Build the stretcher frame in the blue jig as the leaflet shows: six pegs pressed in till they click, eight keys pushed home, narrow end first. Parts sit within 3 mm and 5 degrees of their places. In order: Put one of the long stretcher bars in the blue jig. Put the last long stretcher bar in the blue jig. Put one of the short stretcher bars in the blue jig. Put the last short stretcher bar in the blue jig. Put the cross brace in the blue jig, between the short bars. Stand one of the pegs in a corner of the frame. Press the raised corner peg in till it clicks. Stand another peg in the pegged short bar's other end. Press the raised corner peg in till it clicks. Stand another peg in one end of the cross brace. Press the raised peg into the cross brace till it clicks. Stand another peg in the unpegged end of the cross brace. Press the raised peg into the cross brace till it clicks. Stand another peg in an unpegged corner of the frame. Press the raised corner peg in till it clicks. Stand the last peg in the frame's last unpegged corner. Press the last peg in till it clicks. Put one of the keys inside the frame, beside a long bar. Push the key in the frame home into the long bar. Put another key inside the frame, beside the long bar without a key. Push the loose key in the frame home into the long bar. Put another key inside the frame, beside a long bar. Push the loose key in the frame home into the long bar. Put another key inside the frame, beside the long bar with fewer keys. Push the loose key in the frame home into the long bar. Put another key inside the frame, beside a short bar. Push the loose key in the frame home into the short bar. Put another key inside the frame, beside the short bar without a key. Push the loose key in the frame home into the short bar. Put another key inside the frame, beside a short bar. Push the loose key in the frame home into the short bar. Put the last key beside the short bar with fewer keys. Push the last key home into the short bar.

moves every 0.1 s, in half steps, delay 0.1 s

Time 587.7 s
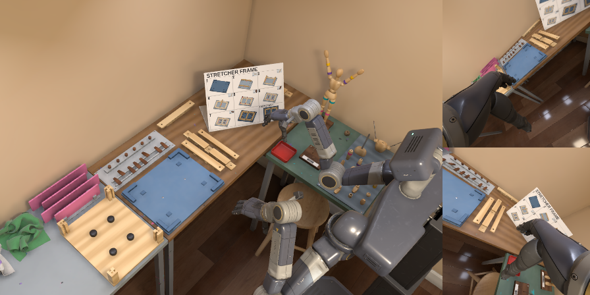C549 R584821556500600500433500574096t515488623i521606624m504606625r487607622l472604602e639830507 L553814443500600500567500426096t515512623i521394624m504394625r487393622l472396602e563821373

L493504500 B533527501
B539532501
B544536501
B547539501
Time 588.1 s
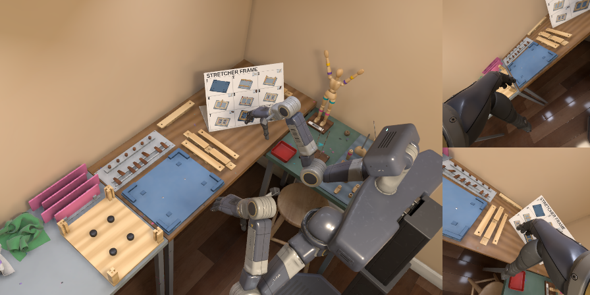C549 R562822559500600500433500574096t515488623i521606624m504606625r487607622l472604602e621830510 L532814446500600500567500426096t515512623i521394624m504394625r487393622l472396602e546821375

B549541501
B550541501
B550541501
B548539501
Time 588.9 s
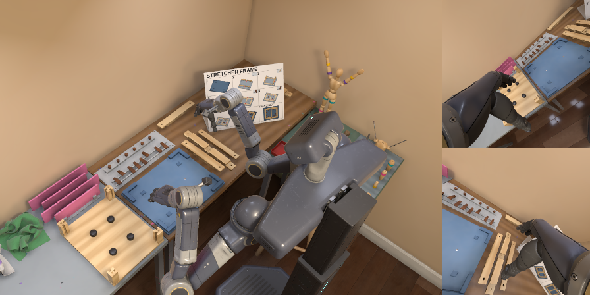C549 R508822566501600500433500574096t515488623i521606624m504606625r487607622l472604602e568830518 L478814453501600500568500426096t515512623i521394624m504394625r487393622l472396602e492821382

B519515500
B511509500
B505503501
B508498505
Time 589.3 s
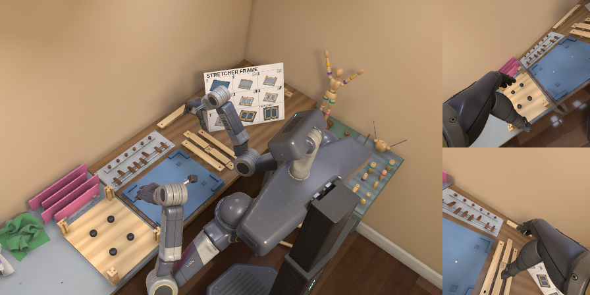C549 R499822568501600500432500574096t515488623i521606624m504606625r487607622l472604602e556830519 L469814454500600500568500426096t515512623i521394624m504394625r487393622l472396602e481821384

B518495512
B529494519
B539493524
B546492528
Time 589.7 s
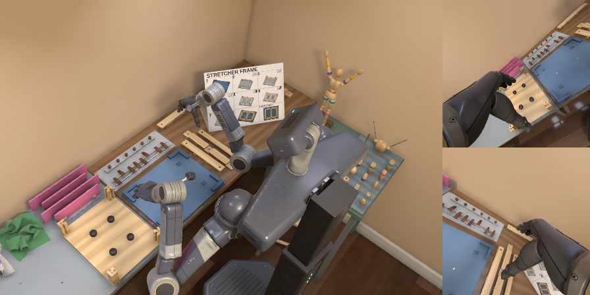C549 R492821570500600500430500571096t515488623i521606624m504606625r487607622l472604602e550830525 L467814456500600500570500429096t515512623i521394624m504394625r487393622l472396602e479821387

B550491530
B551490531
B549490531
B545491529
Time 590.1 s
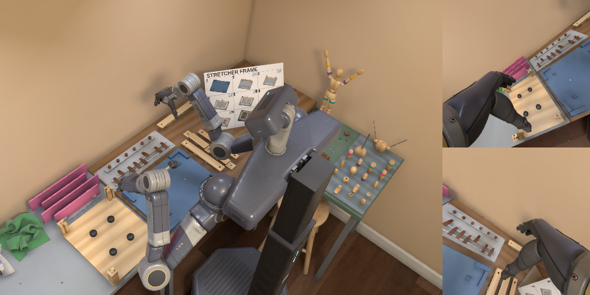C549 R465822581500600500423500564096t515488623i521606624m504606625r487607622l472604602e530830539 L451814465500600500577500436096t515512623i521394624m504394625r487393622l472396602e473821396

B539493524
B531494519
B521496513
B510498507
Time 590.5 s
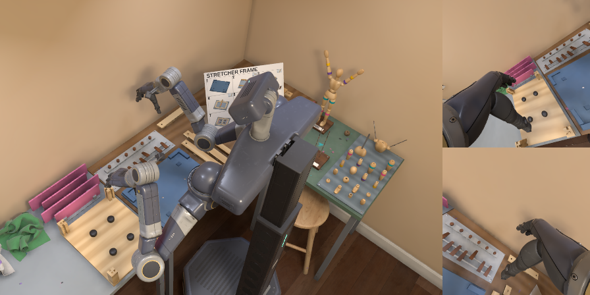C549 R448822586501600500419500559096t515488623i521606624m504606625r487607622l472604602e514830550 L442814469500600500581499441096t515512623i521394624m504394625r487393622l472396602e468821402

hold
hold
hold
hold
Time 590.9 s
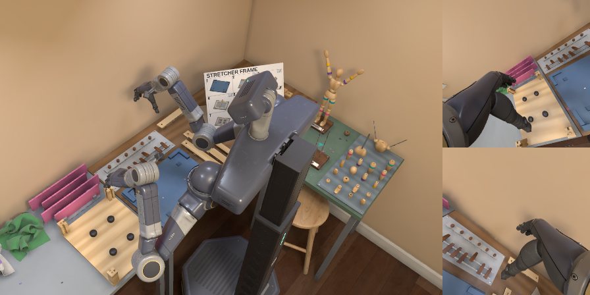C549 R446821585500600500418500558096t515488623i521606624m504606625r487607622l472604602e511830551 L441814468500600500582500442096t515512623i521394624m504394625r487393622l472396602e467821403

hold
hold
hold
hold
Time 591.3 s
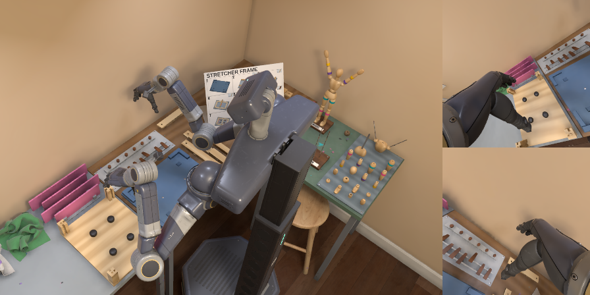C549 R445822586500600500418500558096t515488623i521606624m504606625r487607622l472604602e511830551 L440814469500600500582500442096t515512623i521394624m504394625r487393622l472396602e467821403

hold
hold
E488502
E463507
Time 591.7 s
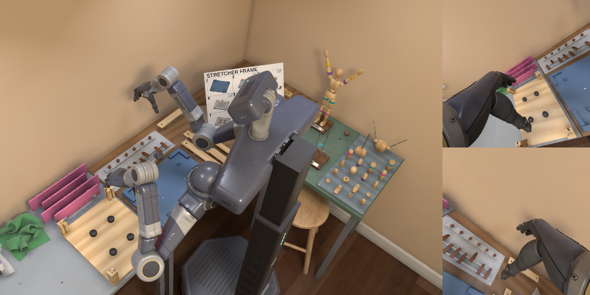C549 R445822586500600500418500558096t515488623i521606624m504606625r487607622l472604602e511830551 L441814469500600500582500442096t515512623i521394624m504394625r487393622l472396602e467821403

E429514
E398521
E379525
E376525
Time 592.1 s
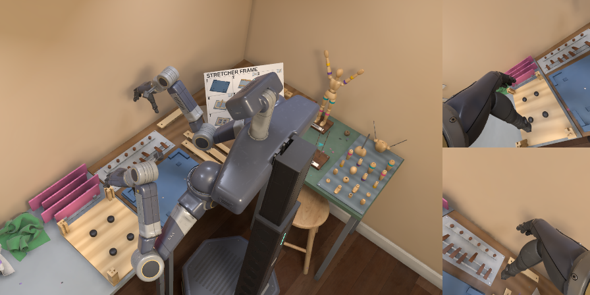C549 R445822586500600500418500558096t515488623i521606624m504606625r487607622l472604602e511830551 L441814469500600500582500442096t515512623i521394624m504394625r487393622l472396602e467821403

E390522
E419516
hold
hold
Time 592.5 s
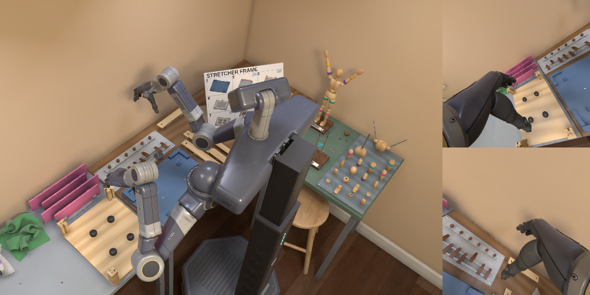C549 R445822586500600500418500558096t515488623i521606624m504606625r487607622l472604602e511830551 L441814469500600500582500442096t515512623i521394624m504394625r487393622l472396602e467821403

hold
hold
hold
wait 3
Ri498500500m500487500r500495501
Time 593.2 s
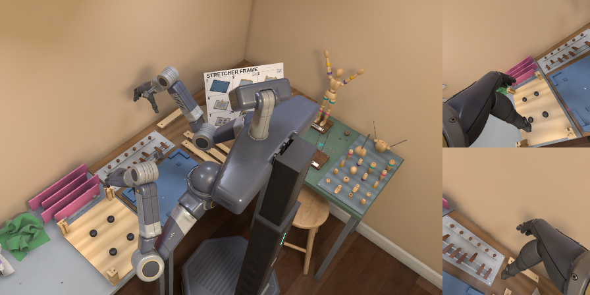C549 R445822586500600500418500558096t515488623i521606624m504606625r487607622l472604602e511830551 L441814469500600500582500442096t515512623i521394624m504394625r487393622l472396602e467821403

Ri496500500m500461491r500472499l501485506
Ri495500500m501444468r501440477l505454502
Rm502454454r502442452l507437477
Ri498500500m502477460r505467448l506453454
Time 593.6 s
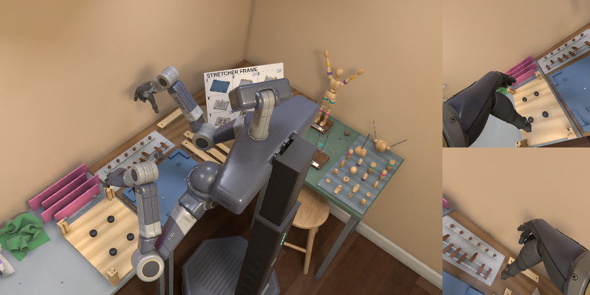C549 R445822586500600500418500558078t515488623i517605624m505556605r485558611l473571608e511830551 L441814469500600500582500442096t515512623i521394624m504394625r487393622l472396602e467821403

Rm501494479r503492468l504482457
Rr500499492l500499479
Rr500500496l501500495
R507498505t500506501i500494501l501500498
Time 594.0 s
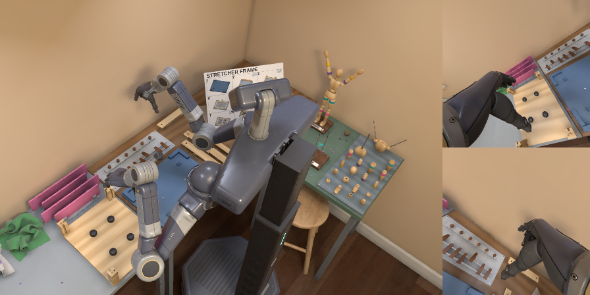C549 R445822586500600500418500558072t515488623i516605624m506544575r491540569l478539562e511830551 L441814469500600500582500442096t515512623i521394624m504394625r487393622l472396602e467821403

R513494511502502501500t500512501i500489501
R526488524505504504500t500513501i500488501
R543480541507506505500t500513500i500487500
R562472560510510508500t500512500i500487500
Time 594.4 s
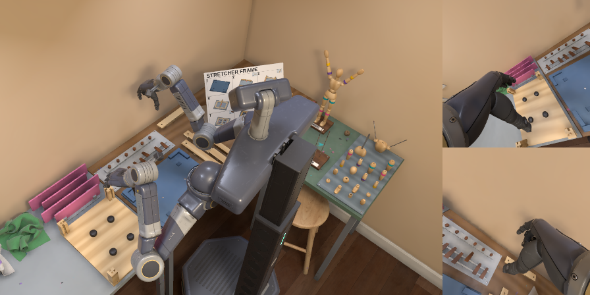C549 R448821589499600502419498559055t515499624i516595625m506544575r490540566l479539560e512831552 L441814469500600500582500442096t515512623i521394624m504394625r487393622l472396602e467821403

R578466572511514510500t500513500i500488500
R591466579511516510500t500510500i500491500m500500499l500500499
R597468581511516510500t500501500i500498500
R599468580511516510500t500504500i500494500
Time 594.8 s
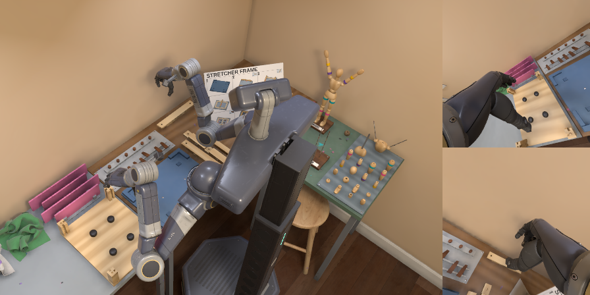C549 R466813606492599512427486567032t515514624i516579625m506544574r490540566l479539560e516833559 L441814469500600500582500442096t515512623i521394624m504394625r487393622l472396602e467821403

R602472576509518510500t501519497i501480497m500500498r500500498l500501498
R606476571507520511500t499500500i500499500m500500501r500500501l500500501
R610478568506520513500t499496500i499506500m500500501r500500501l500500501
R610480566506520513500t499491501i499512501
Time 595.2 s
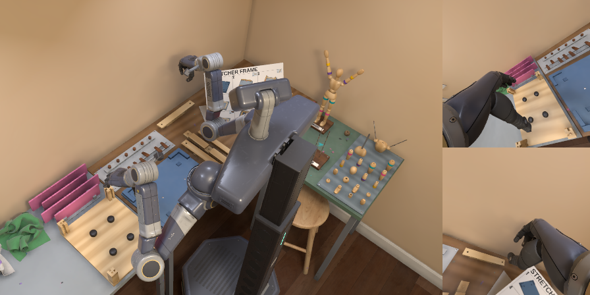C549 R488807623485597520439476575021t515521624i516570625m506543574r490540565l479539559e521834568 L441814469500600500582500442096t515512623i521394624m504394625r487393622l472396602e467821403

R614484561504520512500
R617488558504522514500
R619492555502522513500e524496534
R620496551502522513500e524494534
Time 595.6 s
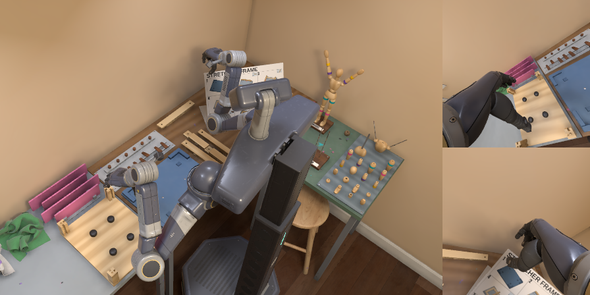C549 R510804636480595525452468582031t514515624i515579625m506544574r490540566l479539560e527834577 L441814469500600500582500442096t515512623i521394624m504394625r487393622l472396602e467821403

R622500545501524515500
R625506542499526515500
R625508538499526515500
R626512534499526515500
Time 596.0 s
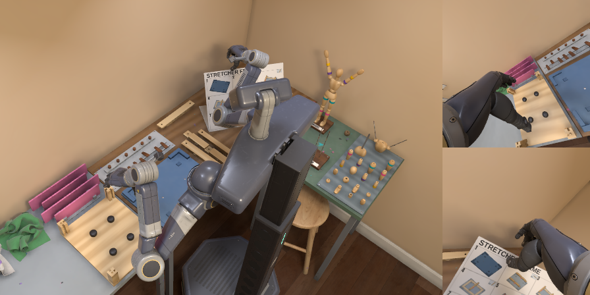C549 R540804647473592530475464590031t514515624i515579625m506544574r490540566l479539560e533833585 L441814469500600500582500442096t515512623i521394624m504394625r487393622l472396602e467821403

R625518529499528515500
R625522525499530515500
R624526520497530514500
R626530517497532514500
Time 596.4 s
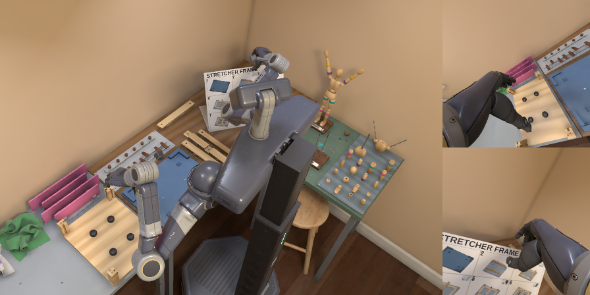C549 R564808653470589535496463593031t514515624i515579625m506544574r490540566l479539560e543833591 L441814469500600500582500442096t515512623i521394624m504394625r487393622l472396602e467821403

R625536512498534512500e535502515
R622540509496536511500
R619542506494540511500
R618548503494542511500
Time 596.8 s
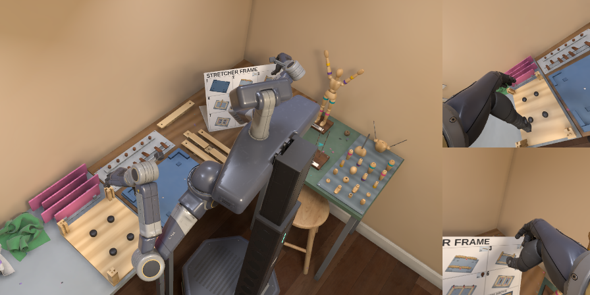C549 R595817657471587540527467591031t514515624i515579625m506544574r490540566l479539560e551833595 L441814469500600500582500442096t515512623i521394624m504394625r487393622l472396602e467821403

R614552500492542510500
R606552499491542507500
R590546498492538506500
R569538497494532504500
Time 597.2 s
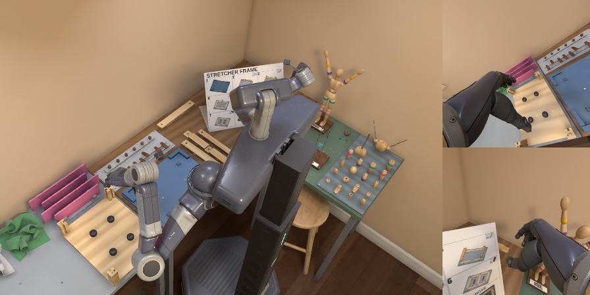C549 R619828658478587543556475579031t514515624i515579625m506544574r490540566l479539560e558835596 L441814469500600500582500442096t515512623i521394624m504394625r487393622l472396602e467821403

R546526497495522502500
R524514498496512501500
R509504499
hold
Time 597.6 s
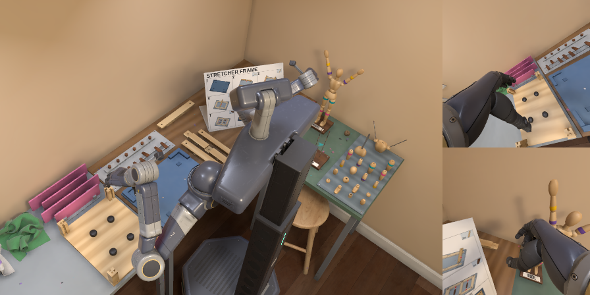C549 R628833657482589543567479572031t514515624i515579625m506544574r490540566l479539560e561836596 L441814469500600500582500442096t515512623i521394624m504394625r487393622l472396602e467821403

hold
hold
hold
R501498496
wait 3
R503506499 L501506498
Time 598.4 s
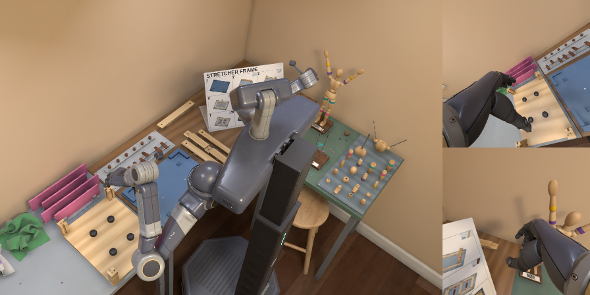C549 R628833657482589543567479571031t514515624i515579625m506544574r490540566l479539560e561836596 L441814469500600500582500442096t515512623i521394624m504394625r487393622l472396602e467821403

R503518499e495514502 L501518498e500518500
R501532498e494530504 L503534499e497534501
R501544498e496544499 L503546499e500546500
R501550498e498548495 L501550498e506550500
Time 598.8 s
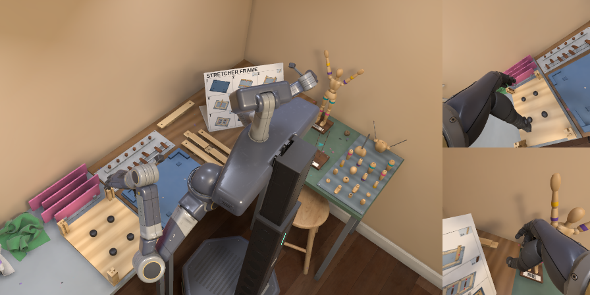C549 R628838657482589543567479571031t514515624i515579625m506544574r490540566l479539560e560839596 L441819469500600500582500442096t515512623i521394624m504394625r487393622l472396602e467825403

R501548498e498546495 L501548498e504548499
R503540499e498542499 L501540498e500540500
R503538499e500540500 L501538498e498538499
R501538498e500540500 L503538499e497540501
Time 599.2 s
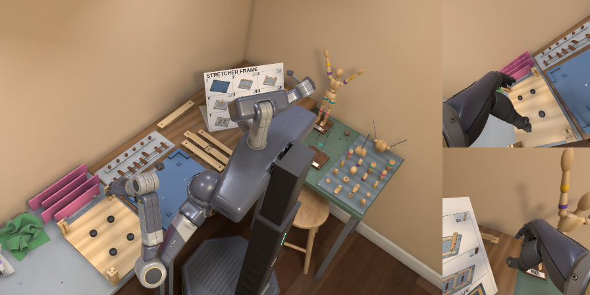C549 R628847657482589542567479571031t514515624i515579625m506544574r490540566l479539560e560849595 L441828469500600500582500442096t515512623i521394624m504394625r487393622l472396602e468836403

R501538498e498540499 L503538499e497540501
R501536498e498538499 L501538498e500538500
R503530499e501534504 L501532496e496532499
R503518499e502524507 L501518496e489520500
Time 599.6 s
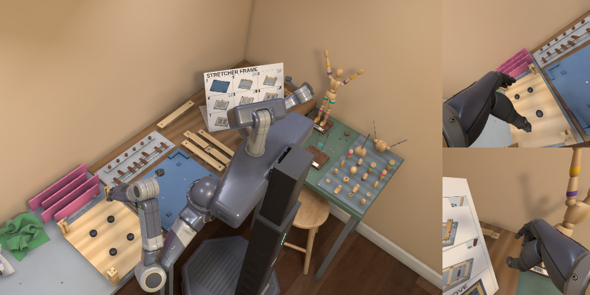C549 R628857657482589543567479571031t514515624i515579625m506544574r490540566l479539560e560858595 L441838469500600500582500442096t515512623i521394624m504394625r487393622l472396602e468845403

hold
R501498498
hold
L503500499
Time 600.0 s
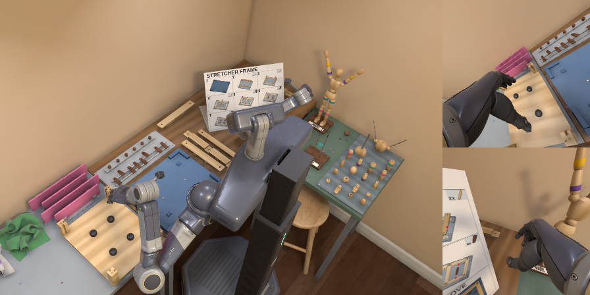C549 R628859657482589543567479571031t514515624i515579625m506544574r490540566l479539560e560861596 L441840469500600500582500442096t515512623i521394624m504394625r487393622l472396602e467847403

hold
R503502503500502500500
R506504506502504501500
R509508516501506503500
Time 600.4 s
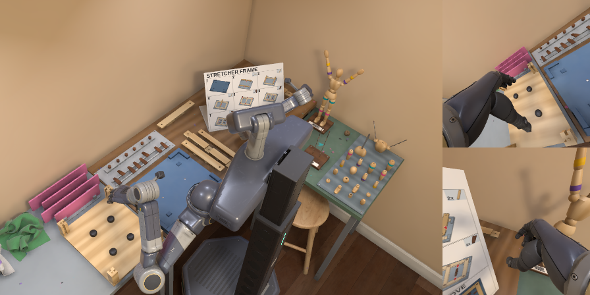C549 R629860658483589543568479571031t514515624i515579625m506544574r490540566l479539560e560861596 L441840469500600500582500442096t515512623i521394624m504394625r487393622l472396602e467847403

R515514531498510506500
R518518545493512508500
R517524555489512513500
R513526560490512518500
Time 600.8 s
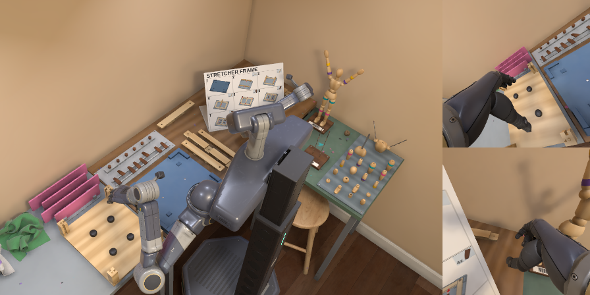C549 R631862664482589542573484567031t514515624i515579625m506544574r490540566l479539560e561859598 L441840469500600500582500442096t515512623i521394624m504394625r487393622l472396602e467847403

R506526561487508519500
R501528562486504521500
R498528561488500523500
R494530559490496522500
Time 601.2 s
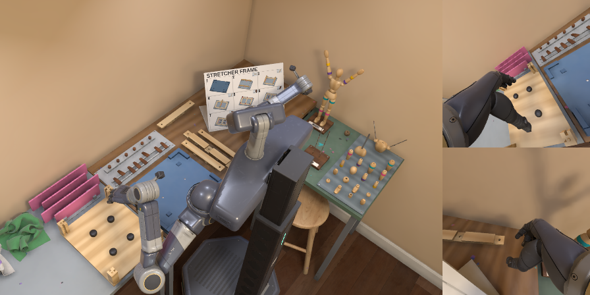C549 R632870680468589533577504563031t514515624i515579625m506544574r490540566l479539560e567850605 L441840469500600500582500442096t515512623i521394624m504394625r487393622l472396602e467847403

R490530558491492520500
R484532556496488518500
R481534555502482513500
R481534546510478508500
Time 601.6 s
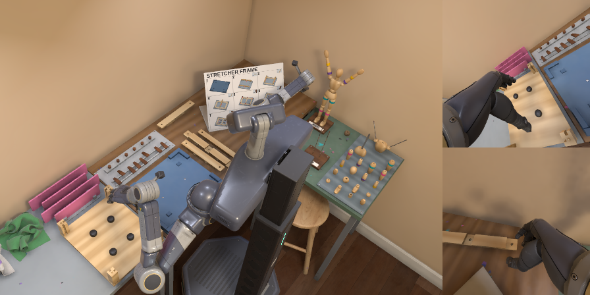C549 R629877693453585525571519568031t514515624i515579625m506544574r490540566l479539560e578842609 L441840469500600500582500442096t515512623i521394624m504394625r487393622l472396602e467847403

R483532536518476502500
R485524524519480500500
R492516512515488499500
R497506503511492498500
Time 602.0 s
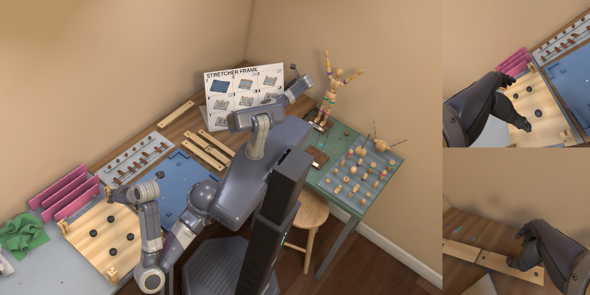C549 R625883700447581526558513580031t514515624i515579625m506544574r490540566l479539560e585840608 L441840469500600500582500442096t515512623i521394624m504394625r487393622l472396602e467847403

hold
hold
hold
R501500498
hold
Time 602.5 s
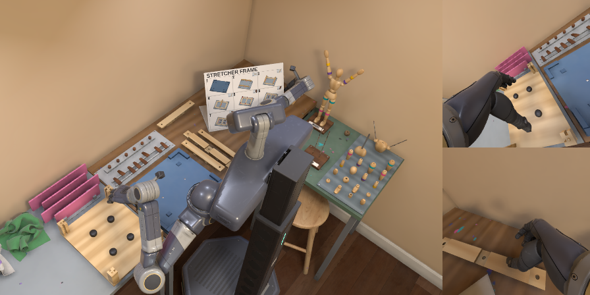C549 R625884701447581527556509582031t514515624i515579625m506544574r490540566l479539560e585841608 L441840469500600500582500442096t515512623i521394624m504394625r487393622l472396602e467847403

hold
R500496494499506504500
R501494490498512506500
R503494480501514504500
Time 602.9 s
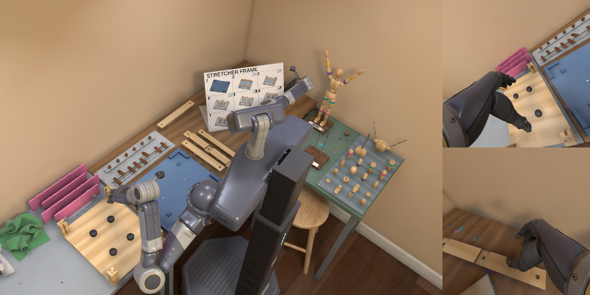C549 R625884700447580528558510581031t514515624i515579625m506544574r490540566l479539560e585841608 L441840469500600500582500442096t515512623i521394624m504394625r487393622l472396602e467847403

R503496467503514503500
R504498459504504499500e464522494
R505502455506494496500e475518493
R505506457507488492500
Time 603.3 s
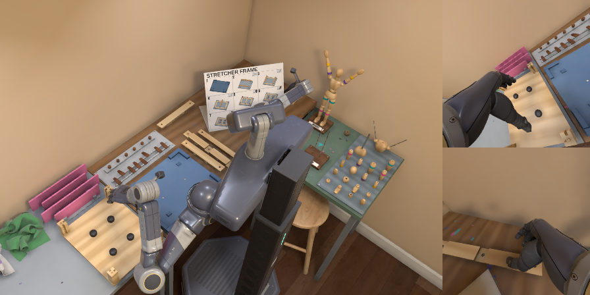C549 R625883695448579533564510576031t514515624i515579625m506544574r490540566l479539560e577846607 L441840469500600500582500442096t515512623i521394624m504394625r487393622l472396602e467847403

R505510462507484492500
R503520473504488495500
R502526488501494496500
R501524496
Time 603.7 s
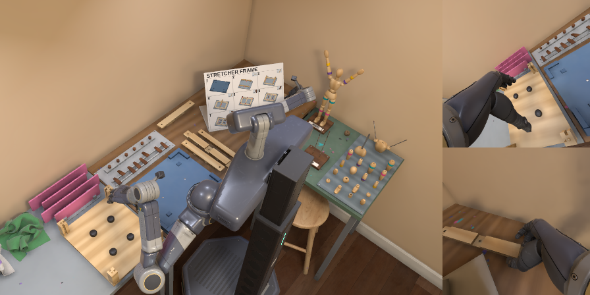C549 R626885687450580533558503582031t514515624i515579625m506544574r490540566l479539560e575850605 L441840469500600500582500442096t515512623i521394624m504394625r487393622l472396602e467847403

R501514498
R501506498
hold
hold
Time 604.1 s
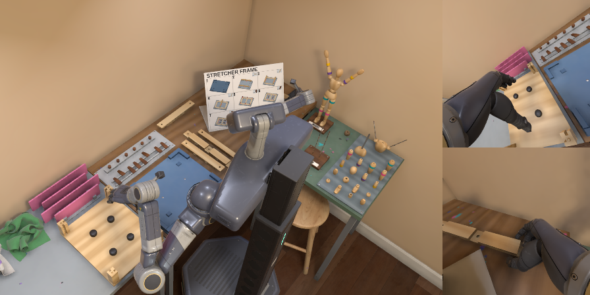C549 R626890687450581532556502583031t514515624i515579625m506544574r490540566l479539560e576852604 L441840469500600500582500442096t515512623i521394624m504394625r487393622l472396602e467847403

Rt501505500i500496500
Rt501506500i500495500
Rt500506500
Rt500504500i500496500
Rt500504500i500496500
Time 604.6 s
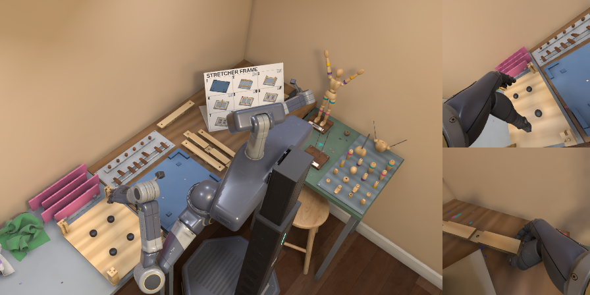C549 R626890686450581532556502583024t515520624i515575625m506544574r490540566l479539560e576852604 L441840469500600500582500442096t515512623i521394624m504394625r487393622l472396602e467847403

Rt500504500i500496500
Rt500504500i500496500
Rt500503499
Rt501513497i501487497m500500497r500500498l500500498
Rt502522494i503478494r500500497l501500497
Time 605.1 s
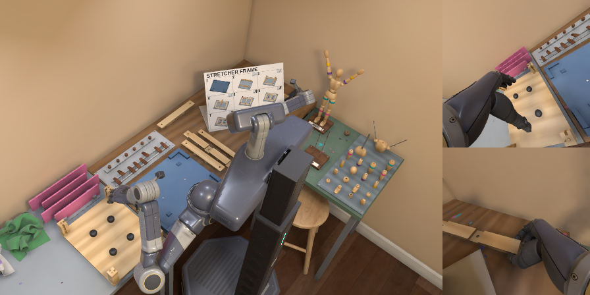C549 R626890686450581532556502583019t515524625i515572625m506544574r490540566l479539560e576852604 L441840469500600500582500442096t515512623i521394624m504394625r487393622l472396602e467847403

Rt502524492i503476492m500500497
Rt502525492i503475492m500500497r500500497l501501497
Rm500500497r500500497
Ri504475492m500500497l500500498
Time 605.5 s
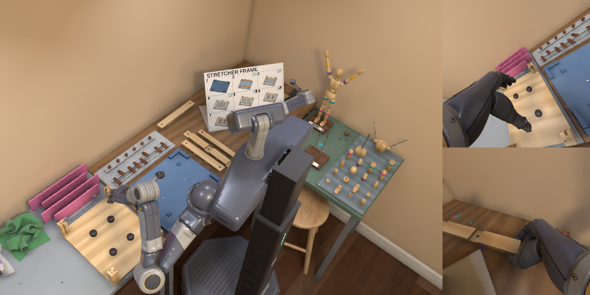C549 R626890687450581532556502583016t515525624i515570625m506544571r490540563l479539557e576852604 L441840469500600500582500442096t515512623i521394624m504394625r487393622l472396602e467847403

Rm500500497r500500497l500500498
hold
R501496498m500500497r500500497l500501498
R501492498
R501486496m500500497r499501498l500501498
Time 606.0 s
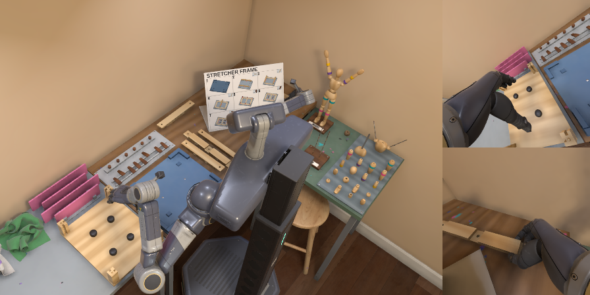C549 R626890686450581532556502583016t515525624i514570625m506544566r491540559l479540553e576852604 L441840469500600500582500442096t515512623i521394624m504394625r487393622l472396602e467847403

R501486492502504501500
R502490488502510501500
R503496480501518503500m500501499r500502499l500501499
R508498471501526503500
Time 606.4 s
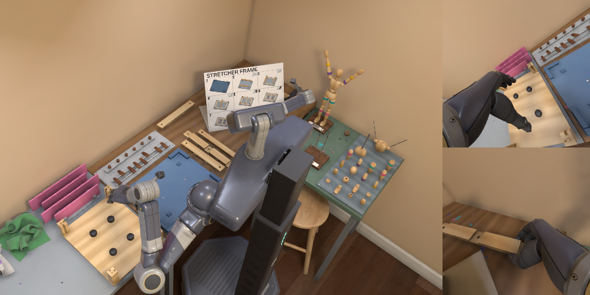C549 R627888685451580534559502581016t515525624i514570625m506544563r490541557l478541552e574852604 L441840469500600500582500442096t515512623i521394624m504394625r487393622l472396602e467847403

R513498462500532500500
R517498457499536497500
R520498454495538496500
R522496450491538495500e457510485
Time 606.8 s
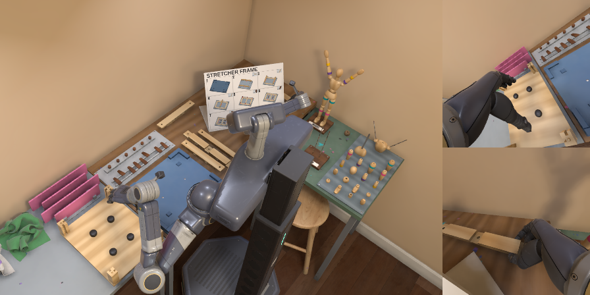C549 R629888679458580543574502567017t514525624i514570625m506545563r490542556l478542551e564857600 L441840469500600500582500442096t515512623i521394624m504394625r487393622l472396602e467847403

R522496444486534491500e458504487
R518496438479530488500
R508496435472524488500
R501498432468520489500
